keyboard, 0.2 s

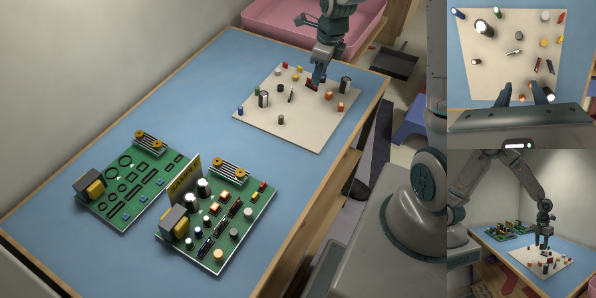R 227 670 831, -7 100 4, 48 0 87, 41. Base. Camera 774, -5 76 65, 100 6 0

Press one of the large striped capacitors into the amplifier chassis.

> d43 f6 w18 i1 q10
